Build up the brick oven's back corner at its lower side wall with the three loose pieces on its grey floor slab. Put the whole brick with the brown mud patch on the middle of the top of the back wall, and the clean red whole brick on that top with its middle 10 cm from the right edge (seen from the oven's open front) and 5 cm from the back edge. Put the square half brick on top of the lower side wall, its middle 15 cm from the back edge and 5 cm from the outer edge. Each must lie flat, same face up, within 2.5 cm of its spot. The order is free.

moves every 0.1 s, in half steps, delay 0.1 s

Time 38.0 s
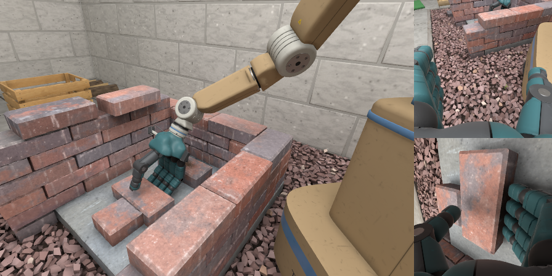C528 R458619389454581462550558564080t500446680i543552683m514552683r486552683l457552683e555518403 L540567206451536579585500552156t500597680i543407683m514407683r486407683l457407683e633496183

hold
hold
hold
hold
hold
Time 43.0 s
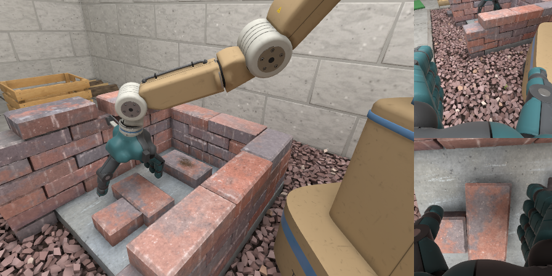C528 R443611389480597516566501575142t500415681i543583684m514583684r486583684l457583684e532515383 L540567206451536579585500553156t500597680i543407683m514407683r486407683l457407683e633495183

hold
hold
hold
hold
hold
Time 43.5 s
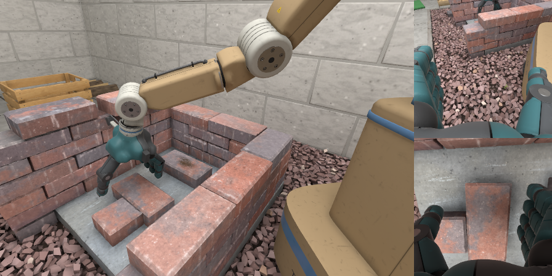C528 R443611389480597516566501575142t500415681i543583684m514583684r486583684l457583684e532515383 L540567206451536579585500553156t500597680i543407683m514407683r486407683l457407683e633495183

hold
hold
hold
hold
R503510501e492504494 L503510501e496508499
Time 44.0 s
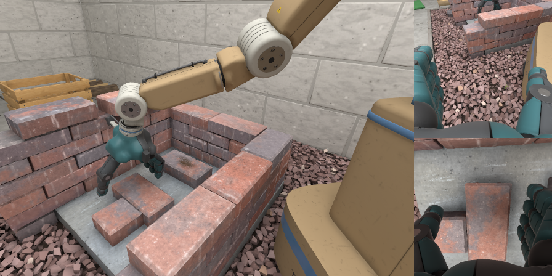C528 R443611389480597516566501575142t500415681i543583684m514583684r486583684l457583684e532515383 L540567206451536579585500553156t500597680i543407683m514407683r486407683l457407683e633495183

R505530502501500497500e492524496 L504526501e495520498
R507546502e496546501 L504540501499500498500e494532494
R504548501e499554504 L500546500e491536493
R500542500e500550506 L500542500e489536493
R497530499499500503500e500544506 L498532501501500502500e493528492
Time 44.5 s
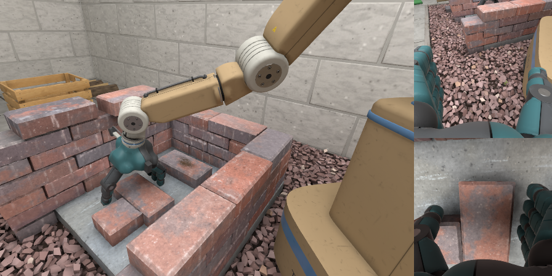C528 R444621389482597517566499575142t500415681i543583684m514583684r486583684l457583684e532523383 L541576206451536579585500552156t500597680i543407683m514407683r486407683l457407683e632501182

R493510498e498524505 L496514499e494514494
R493498498
L500498500
hold
hold
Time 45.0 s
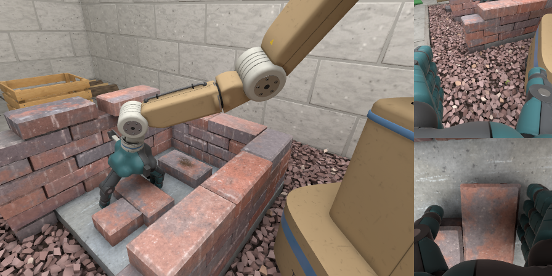C528 R443623389481597517566500575142t500415681i543583684m514583684r486583684l457583684e533529385 L540579206451536580585500552156t500597680i543407683m514407683r486407683l457407683e632504181

hold
R503502501
hold
hold
hold
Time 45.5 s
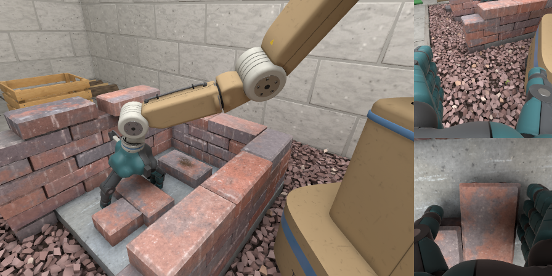C528 R443623389481597517566500575142t500415681i543583684m514583684r486583684l457583684e533530385 L540579206451536580585500552156t500597680i543407683m514407683r486407683l457407683e632505181

R502504495497500499500
R505506490496500495500
R511508483493498492500
R518508479492498490500
R525508476492498490500
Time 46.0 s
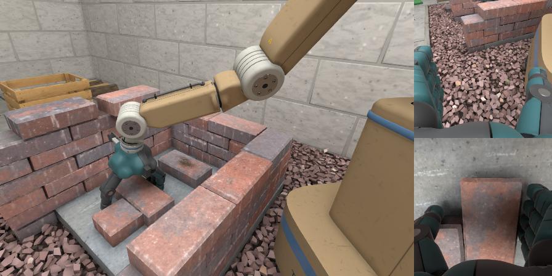C528 R444624387485598513566501575142t500415681i543583684m514583684r486583684l457583684e531529384 L540579206451536580585500552156t500597680i543407683m514407683r486407683l457407683e632505181

R529508475493498492500t500499499
R532508476495498491500
R532506476495498491500
R525506481495498493500
R518506485
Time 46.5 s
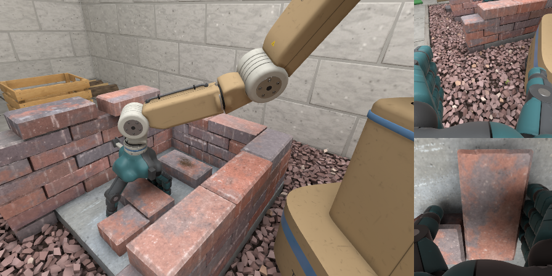C528 R451625381491599506566501575143t500414680i543583684m514583684r486583684l457583684e534530384 L540579206451536580585500552156t500597680i543407683m514407683r486407683l457407683e632505181

R511504490t500501500
hold
hold
Rt500501501
hold
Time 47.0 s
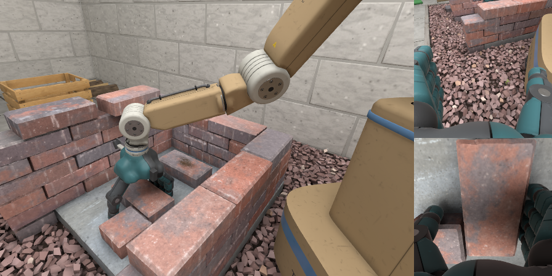C528 R452625379492600506566501575142t500414680i543583684m514583684r486583684l457583684e535531384 L540579206451536580585500552156t500597680i543407683m514407683r486407683l457407683e632505181

hold
hold
hold
hold
hold
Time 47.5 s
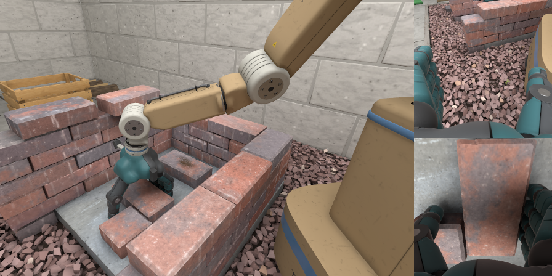C528 R452625379492600506566501575142t500414680i543583684m514583684r486583684l457583684e535531384 L540579206451536580585500552156t500597680i543407683m514407683r486407683l457407683e632505181

hold
hold
hold
R506506498
R505506507501496496500t500505500i500495500m500495500r500495500l500495500
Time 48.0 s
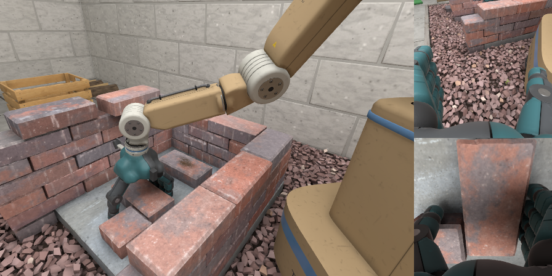C528 R452625379492600506566501575142t500414680i543583684m514583684r486583684l457583684e535531384 L540579206451536580585500552156t500597680i543407683m514407683r486407683l457407683e632505181

R505506515t500508500i500492500m500492500r500492500l500492500
R509506518501496497500t500512500i500488500m500488500r500488500l500488500
R507504514t500506501i500499500m500499500r500499500l500499500
Rt500514502i500496501m500496501r500496501l500496501
Rt500522502i500492501m500492501r500492501l500492501
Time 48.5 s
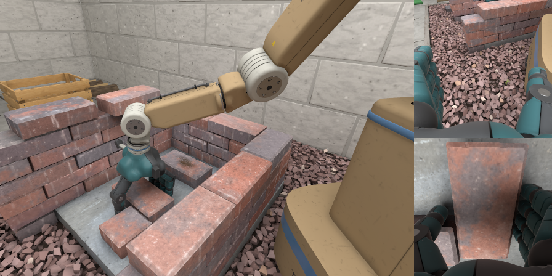C528 R454626382494600505565500576125t500423681i543573684m514573684r486573684l457573684e534530386 L540579206451536580585500552156t500597680i543407683m514407683r486407683l457407683e632505181

R501500502
Ri500492500m500492500r500492500l500492500
Rt500515499i500491500m500491500r500491500l500491500
Rt500514498i500490500m500490500r500490500l500490500
Rt500515497i500490499m500490499r500490499l500490499
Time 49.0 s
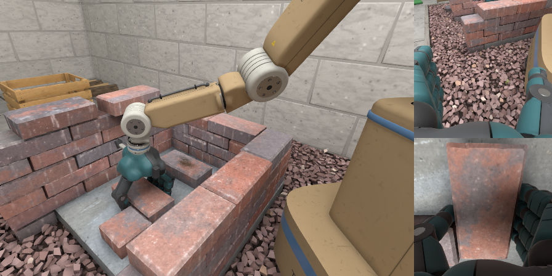C528 R453626383494600505564500576095t500442682i543563684m514563684r486563684l457563684e534530386 L540579206451536580585500552156t500597680i543407683m514407683r486407683l457407683e632505181

Rt500517497i500490499m500490499r500490499l500489499
Rt500518497i500490499m500490499r500490499
Rt500520498i500490500m500490500r500490500l500490500
Rt500520498i500491500m500491500r500491500l500491500
hold
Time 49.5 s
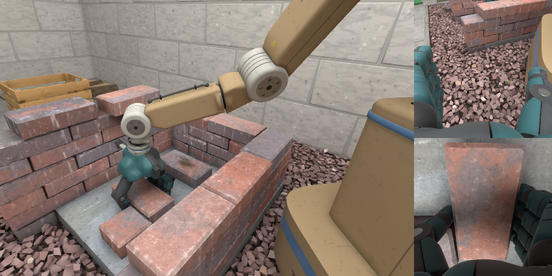C528 R454626383494600506565499576093t500441681i543560684m514560684r486560684l457560684e534530386 L540579206451536580585500552156t500597680i543407683m514407683r486407683l457407683e632505181

hold
hold
hold
R503496501495500504500
R506492504490500508500
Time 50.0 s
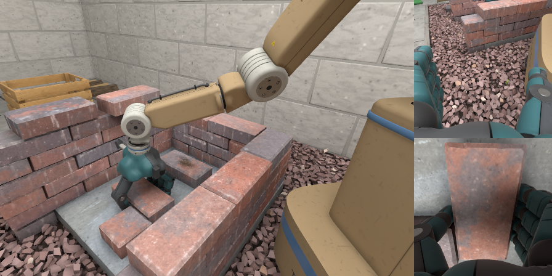C528 R454626383494600505565500576093t500441681i543560684m514560684r486560684l457560684e534530386 L540579206451536580585500552156t500597680i543407683m514407683r486407683l457407683e632505181

R508488510485500512500
R511484513481500517500
R514482516476500521500
R514482516472500523500
R515482518470500523500
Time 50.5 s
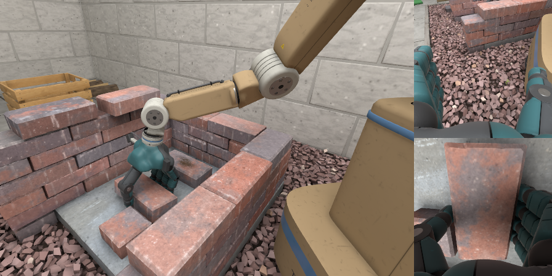C528 R456624385483598492564517575093t500441681i543560684m514560684r486560684l457560684e545531396 L540579206451536580585500552156t500597680i543407683m514407683r486407683l457407683e632505181

R515482518470500523500
R516484520471500525500
R514484516471500525500
R511486513472500523500
R509488507473502525500
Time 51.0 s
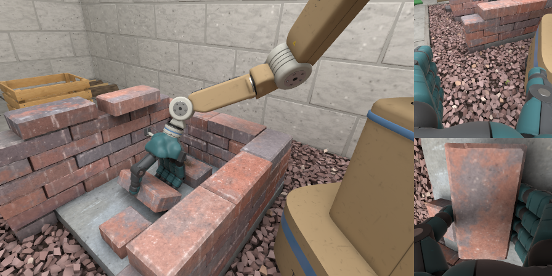C528 R459621389464587468557548567093t500441681i543560684m514560684r486560684l457560684e558528410 L540579206451536580585500552156t500597680i543407683m514407683r486407683l457407683e632505181

R502486499473502526500
R494486489471502527500
R491482486470502528500
R490474489472504529500
R492464494481504524500
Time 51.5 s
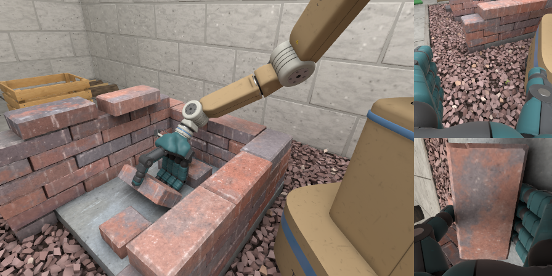C528 R460618389450570449546572552093t500443681i543562684m514562684r486562684l457562684e561527413 L540579206451536579585500552156t500597680i543407683m514407683r486407683l457407683e632505181

R495456498t500516498i500487500m500487500r500487500l500487500 L500502500501500502500
R501448504
R503458503
R501476502499500503500
hold
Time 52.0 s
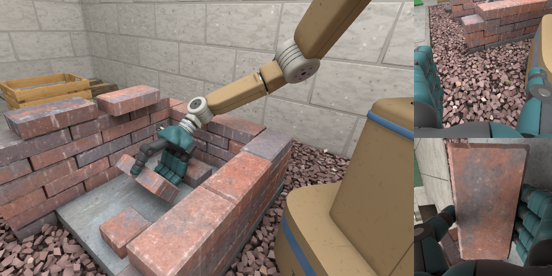C528 R459609389443560444540580545093t500445680i543563684m514563684r486563684l457563684e566525416 L540579206451535580585500552156t500597680i543407683m514407683r486407683l457407683e632505181

L502502499
hold
hold
hold
hold
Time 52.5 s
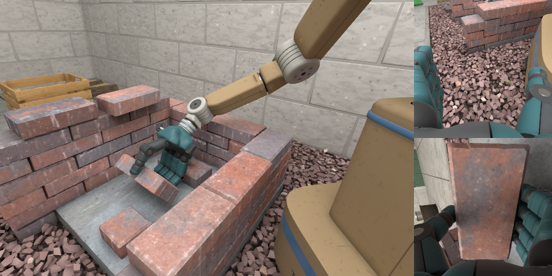C528 R459609388442559444539580545093t500445680i543563684m514563684r486563684l457563684e566525416 L540579206451535580585500552156t500597680i543407683m514407683r486407683l457407683e632505181

hold
hold
hold
hold
hold
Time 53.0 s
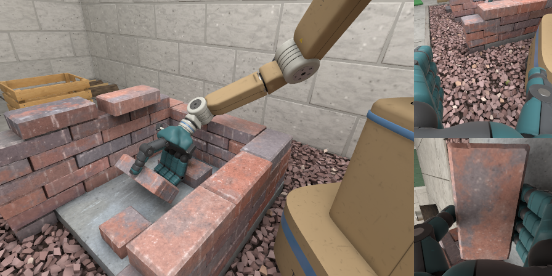C528 R458609388442559444539580545093t500445680i543563684m514563684r486563684l457563684e566525416 L540579206451535580585500552156t500597680i543407683m514407683r486407683l457407683e632505181

R501484502501500502500 L500496500
R499470503e501482502 L498484501e499488503
R497456503e499466496 L497468499499500503500e500478506
R496444501501500502500e499458496 L499458498e502470506
R500442500501500502500e504458501 L502452499e505464502
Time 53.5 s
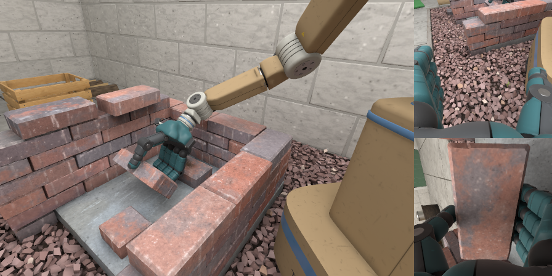C528 R457603389442559444539581545093t500445680i543563684m514563684r486563684l457563684e566522416 L539573206450535579585502552156t500597680i543407683m514407683r486407683l457407683e632502181

R503442501e505458502 L500452500e505464502
R503448501e502460499 L502458499e501470504
R505454502e501460496 L502464499e500472506
R503452503e499458496 L502462499e501472508
R501448504e499456496 L503458501e500470506
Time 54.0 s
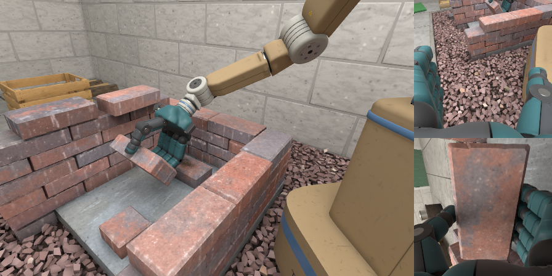C528 R457590388441559444538581545093t500445680i543563684m514563684r486563684l457563684e567511415 L539561206450535579585502553156t500597680i543407683m514407683r486407683l457407683e634492182

R503448501e499456496 L503458501e500468506
R504450501e499456496 L502460499e498470507
R505452502e498456494 L502462499e498470507
R503452503e497456497 L502462499e498470507
R505458502e494458496 L503466501e496472508
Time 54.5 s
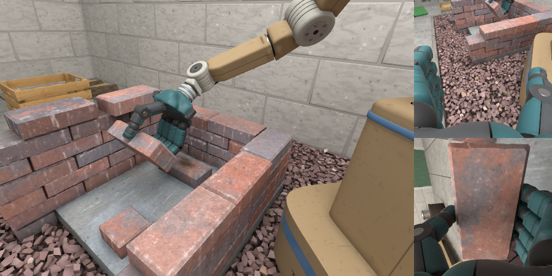C528 R458579388441558444538581544093t500445680i543563684m514563684r486563684l457563684e567499413 L540549206450535579585502553156t500597680i543407683m514407683r486407683l457407683e635482184

R505468502e490460489 L504476501499500498500e491478512
R505482502502500499500
L502500499
hold
hold
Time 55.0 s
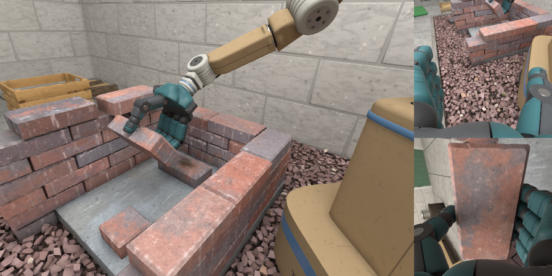C528 R459576388442559444539580545093t500445680i543563684m514563684r486563684l457563684e566492410 L540545206451536579585501553156t500597680i543407683m514407683r486407683l457407683e635478186

hold
R503490503
hold
hold
hold
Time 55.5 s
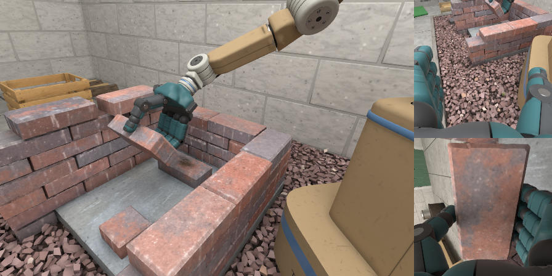C528 R459575389442559444539580545093t500445680i543563684m514563684r486563684l457563684e566492411 L540545206451536579585501553156t500597680i543407683m514407683r486407683l457407683e635477186

hold
R503488501
R508480504
R516470509
R526456514
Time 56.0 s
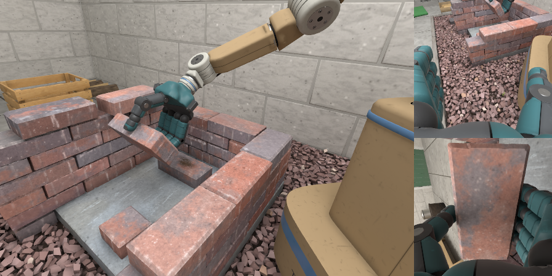C528 R459574389442559444539580545093t500445680i543563684m514563684r486563684l457563684e567492412 L540545206451536579585501553156t500597680i543407683m514407683r486407683l457407683e635477186

R533446516
R545438518
R557436522499498503500
R573444527
R583456532
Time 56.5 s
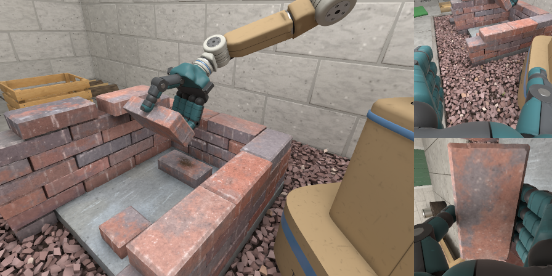C528 R470562394442560445540580546093t500445680i543563684m514563684r486563684l457563684e582486423 L540545206451536579585501553156t500597680i543407683m514407683r486407683l457407683e635477186

R591470536497496503500
R591480536
R591488536
R591490536498498501500
R594492537498496501500
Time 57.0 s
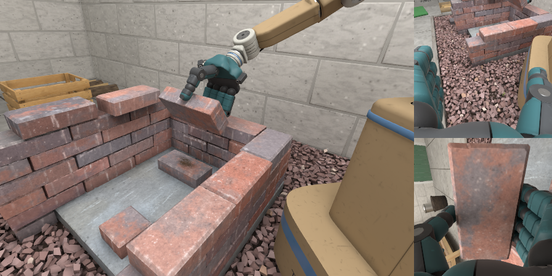C528 R496557404442559444538580546093t500445680i543563684m514563684r486563684l457563684e602474434 L540545206451536579585501553156t500597680i543407683m514407683r486407683l457407683e635477186

R594492537
R592492538
R592492538
R594492537498498501500
R594492539
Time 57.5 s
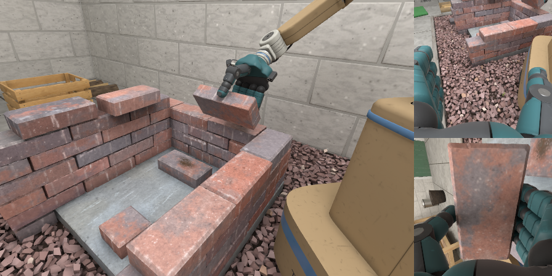C528 R519557413443559443537581546093t500445680i543563684m514563684r486563684l457563684e616462439 L540545206451536579585501553156t500597680i543407683m514407683r486407683l457407683e635477186

R592492539501498502500
R592494538501498502500
R592496538498498501500
R592500538498498501500
R584506534500498500500
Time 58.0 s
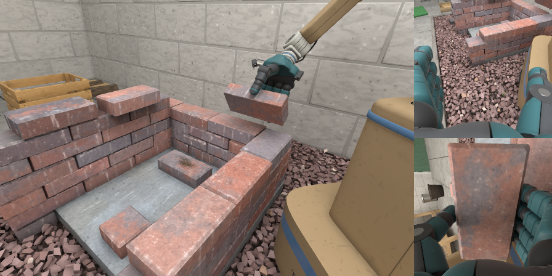C528 R546558425444558441536581546093t500445680i543563684m514563684r486563684l457563684e626454439 L540545206451536579585501553156t500597680i543407683m514407683r486407683l457407683e635477186

R569512527
R545524518
R526532512
R510530503
R503524501
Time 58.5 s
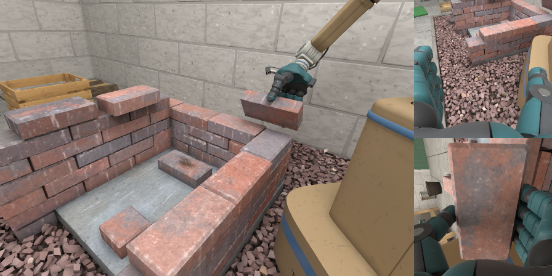C528 R559564430444558441535581547093t500445680i543563684m514563684r486563684l457563684e629459435 L540545206451536579585501553156t500597680i543407683m514407683r486407683l457407683e635477186

R500514500 L502502499
R503506501502498499500
R501504497509498495500
R498502494517500488500
R494500489523502481500t500518499i500490500m500490500r500490500l500490500
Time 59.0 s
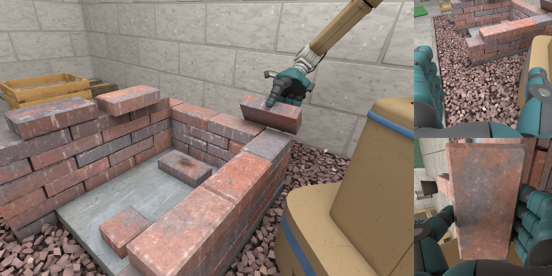C528 R559569429446560442536580549093t500443680i543561684m514561684r486561684l457561684e628462434 L540545206451536579585501553156t500597680i543407683m514407683r486407683l457407683e635477186

R491502486527500480500
R491502486529500479500
R491502486528500477500
R492502488525500481500
R492502490522500484500
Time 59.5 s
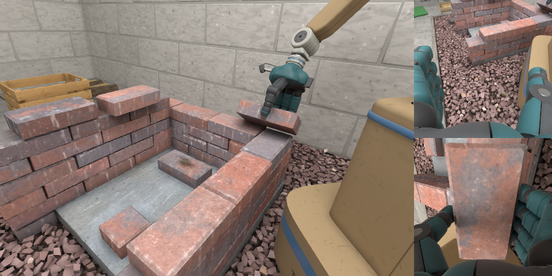C528 R556570425462585463550553568093t500442680i543561684m514561684r486561684l457561684e631450438 L540545206451536579585501553156t500597680i543407683m514407683r486407683l457407683e635478186

R492502490518502485500
R492510490520502484500
R492512488522500484500
R492512490524500483500
R493512492525500481500
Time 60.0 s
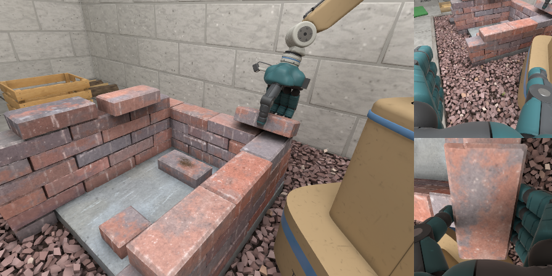C528 R554573422475595481557530577093t500441680i543560684m514560684r486560684l457560684e630453438 L540545206451536579585501553156t500597680i543407683m514407683r486407683l457407683e635477186

R494512496524500483500
R495512498519500487500
R497510499514500491500
R497506499510500492500
hold
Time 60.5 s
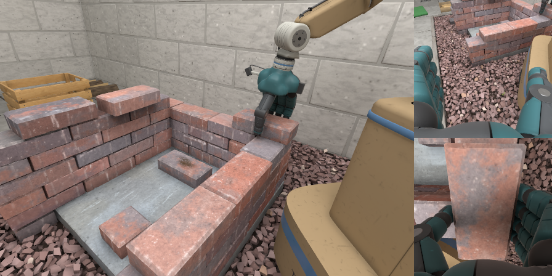C528 R553576421492600505560501580093t500441680i543560684m514560684r486560684l457560684e628467430 L540545206451536579585501553156t500597680i543407683m514407683r486407683l457407683e635477186

hold
hold
R503502501
R500496500500500500500
hold
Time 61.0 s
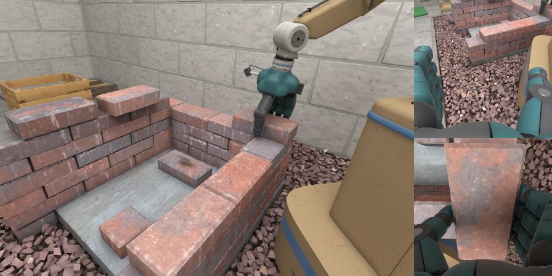C528 R553576421493600505560500580093t500441680i543560684m514560684r486560684l457560684e627468429 L540545206451536579585501553156t500597680i543407683m514407683r486407683l457407683e635477186

hold
hold
hold
R500502500t500510500i500496500m500496500r500496500l500496500
Rt500501500i500501500m500501500r500501500l500501500
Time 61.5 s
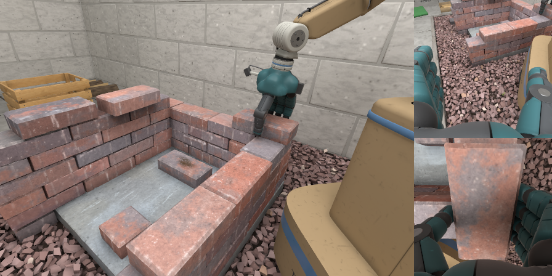C528 R553576421493600505560500580093t500441680i543560684m514560684r486560684l457560684e627468430 L540545206451536579585501553156t500597680i543407683m514407683r486407683l457407683e635477186

Rt500499500
Rt500498500i500501500m500501500r500501500l500501500
Rt500498500i500502500m500502500r500502500l500502500
Rt500497500i500503500m500503500r500503500l500503500
Rt500490500i500507500m500507500r500507500l500506500
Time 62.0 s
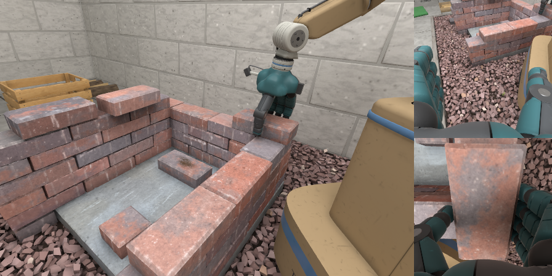C528 R553576421493600505560500580098t500439680i543562684m514562684r486562684l457562684e627468430 L540545206451536579585501553156t500597680i543407683m514407683r486407683l457407683e635477186

Ri500505500m500505500r500505500l500504500
Rt500493500i500502500m500502500r500502500l500502500
hold
hold
hold
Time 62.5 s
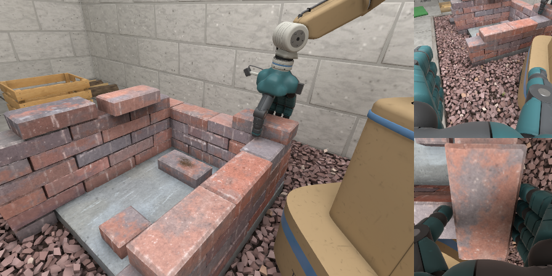C528 R553576421493600505560500580110t500431681i543567684m514567684r486567684l457567684e627468429 L540545206451536579585501553156t500597680i543407683m514407683r486407683l457407683e635477186

hold
hold
hold
hold
hold
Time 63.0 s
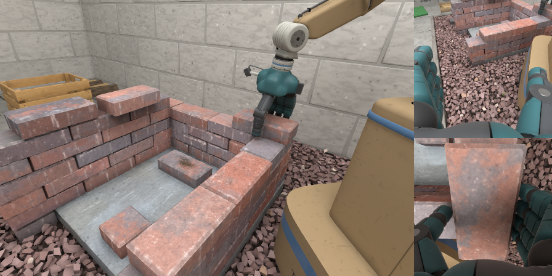C528 R553576421493600505560500580110t500431681i543567684m514567684r486567684l457567684e627468430 L540545206451536579585501553156t500597680i543407683m514407683r486407683l457407683e635477186

hold
hold
hold
hold
hold
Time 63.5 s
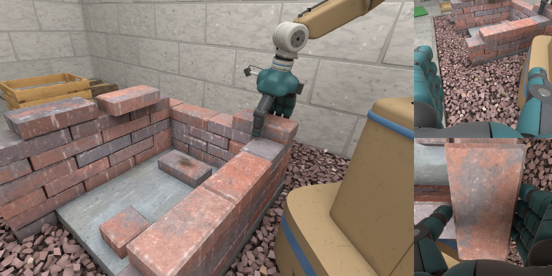C528 R553576421493600505560500580110t500431681i543567684m514567684r486567684l457567684e627468429 L540545206451536579585501553156t500597680i543407683m514407683r486407683l457407683e635477186

hold
hold
hold
hold
hold
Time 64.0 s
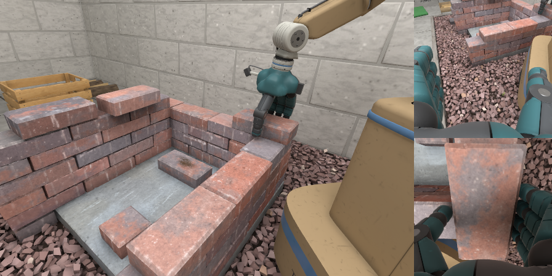C528 R553576421493600505560500580110t500431681i543567684m514567684r486567684l457567684e627468429 L540545206451536579585501553156t500597680i543407683m514407683r486407683l457407683e635477186

hold
hold
hold
hold
hold
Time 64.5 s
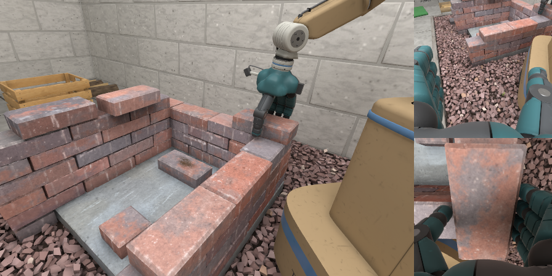C528 R553576421493600505560500580110t500431681i543567684m514567684r486567684l457567684e627468430 L540545206451536579585501553156t500597680i543407683m514407683r486407683l457407683e635477186

hold
hold
hold
hold
hold
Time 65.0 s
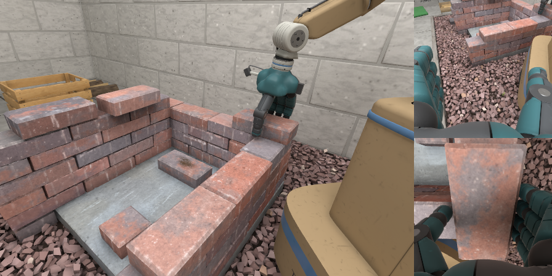C528 R553576421493600505560500580110t500431681i543567684m514567684r486567684l457567684e627468430 L540545206451536579585501553156t500597680i543407683m514407683r486407683l457407683e635477186

hold
hold
hold
hold
hold
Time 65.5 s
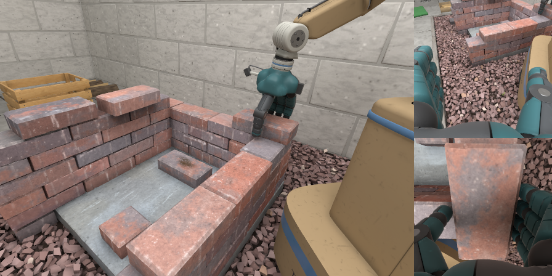C528 R553576421493600505560500580110t500431681i543567684m514567684r486567684l457567684e627468430 L540545206451536579585501553156t500597680i543407683m514407683r486407683l457407683e635477186

hold
hold
hold
hold
hold
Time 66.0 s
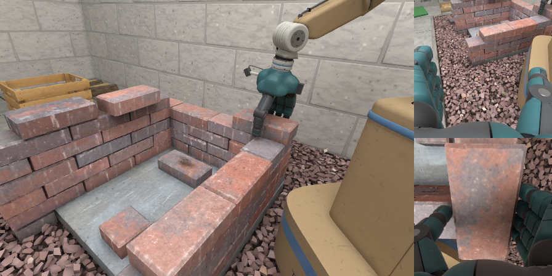C528 R553576421493600505560500580110t500431681i543567684m514567684r486567684l457567684e627468430 L540545206451536579585501553156t500597680i543407683m514407683r486407683l457407683e635477186

hold
hold
hold
R503486501t500495500i500504500m500504500r500504500l500504500
R501466502t500494500i500505500m500505500r500505500l500505500
